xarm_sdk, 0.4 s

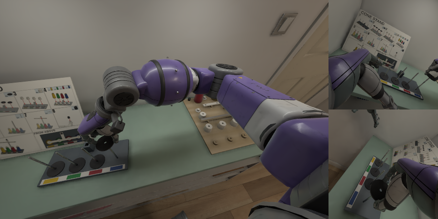R 417 49 156, 0 0 -100, 40 92 0, 34, tips 15 12 124, 15 79 126, 7 44 63, -10 42 56. L 337 394 176, 6 -86 -50, -100 -7 0, 96, tips 15 12 123, 21 -106 124, 4 -106 125, -13 -107 122. Base. Head -29 46. Camera 165 -39 490, 61 -34 -72, -48 -87 0
right.set_servo_cartesian([416.6, 48.7, 156.2, 179.8, -0.1, 156.6])
right.set_gripper_position(305)
right.move_thumb(14.9, 12.1, 124.3)
right.move_index(15.1, 79.0, 125.6)
right.move_middle(6.6, 44.2, 62.9)
right.move_ring(-9.9, 42.5, 55.8)
left.set_servo_cartesian([336.5, 394.5, 175.6, -180.0, -60.1, -85.9])
left.set_gripper_position(850)
left.move_thumb(15.0, 12.0, 123.1)
left.move_index(21.1, -105.7, 124.2)
left.move_middle(4.0, -106.2, 125.3)
left.move_ring(-12.5, -106.9, 121.6)
base.move(0.0, 0.0, 0.0)
head.move(-29.0, 45.8)

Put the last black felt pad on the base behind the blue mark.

right.set_servo_cartesian([416.3, 49.1, 137.3, 179.6, -1.1, 156.7])
right.set_gripper_position(176)
right.move_thumb(15.8, 24.1, 123.2)
right.move_index(16.1, 66.8, 124.3)
right.move_middle(6.6, 44.2, 62.8)
right.move_ring(-9.9, 42.5, 55.7)
left.set_servo_cartesian([336.4, 394.7, 175.6, -180.0, -60.1, -85.9])
base.move(-0.2, -0.1, 0.0)
head.move(-28.8, 45.8)
